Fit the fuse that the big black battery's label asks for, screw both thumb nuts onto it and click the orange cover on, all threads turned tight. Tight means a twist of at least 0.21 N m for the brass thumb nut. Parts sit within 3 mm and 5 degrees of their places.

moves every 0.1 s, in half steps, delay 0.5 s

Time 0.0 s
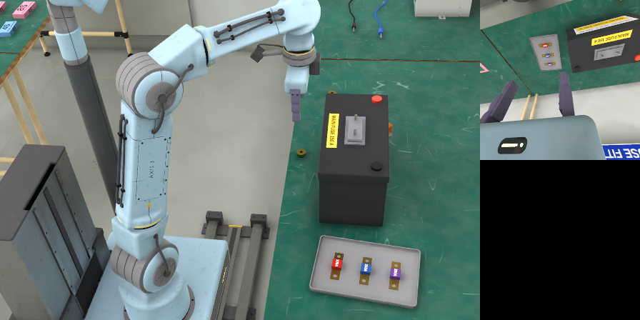C543 R520703511500600500518500598072e450658469

hold
R502508496
R505522491
R514542482500496500500
R519562472500492500500
R524578466500480500500
R526586462500466500495
R526590459500456500500
R526588459500452500487
R526590459499450498500
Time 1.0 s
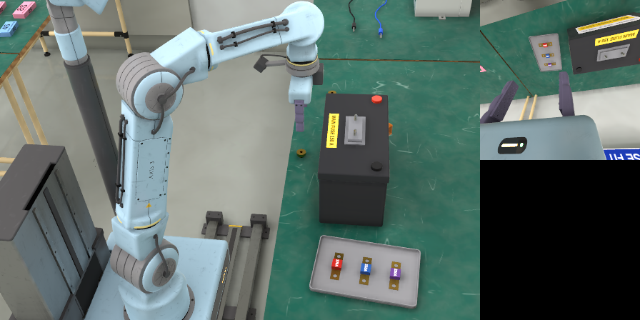C543 R522711508500600500515500599072e451658468

R527590461499448498491
R526588459500448500500
R527588461500450500491
R527590461500450497500
R526588459500450497493
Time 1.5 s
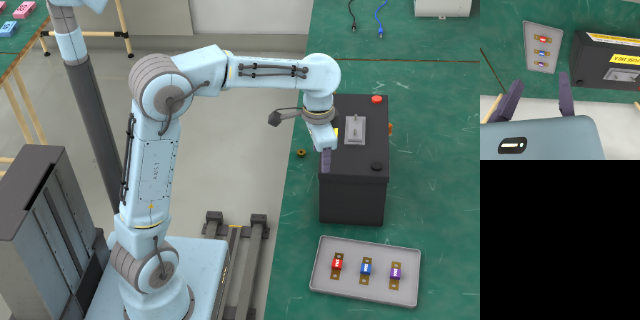C543 R530736497499600500475500597059e457659469

R526586459500450500500
R527590461500450500500
R527590461500450500500e566534496
R526590459500450500500
R526584462499458498500
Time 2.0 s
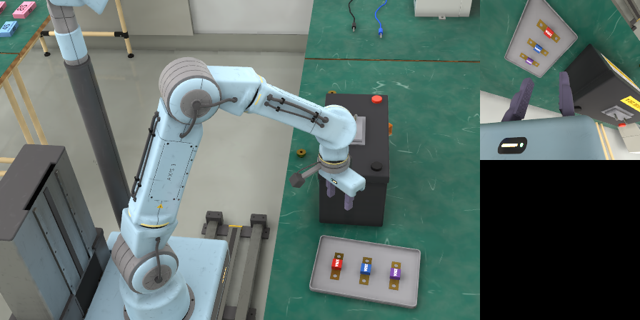C543 R537761485500600500432500574038e470664470

R524580463500468497500
R519564470502480499500
R514544479500492500500
R507524489
hold
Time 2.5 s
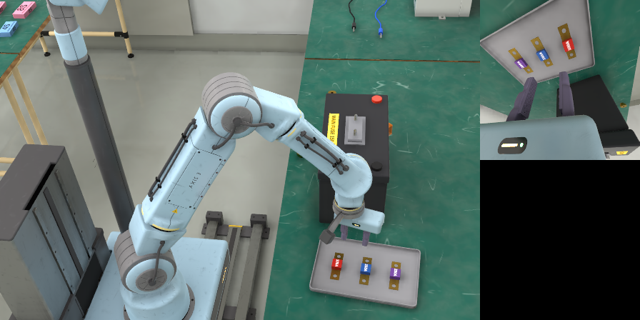C543 R544785474499600500407500536038e489674468

hold
R500500500
hold
hold
hold
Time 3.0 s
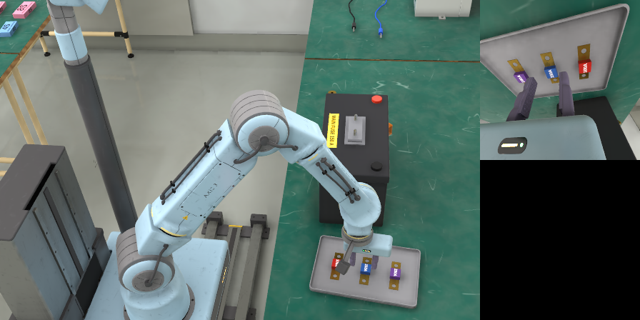C543 R547796469500600500404500527038e498680465

R505512509
R512528519
R517544525
R517552525
R511546517
R504530505500500500490
R504512499
R507504499
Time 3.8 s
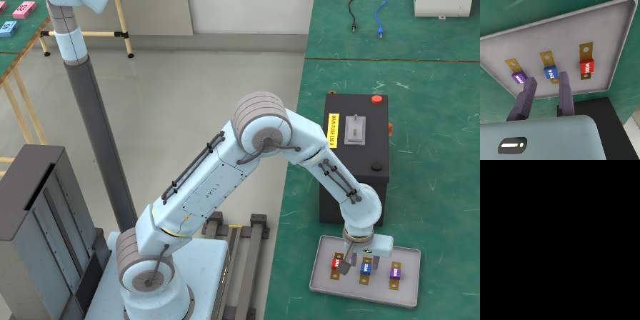C543 R549800472500600500404500527038e502684467

R504500499
hold
R499500498500500500472
hold
R500500500
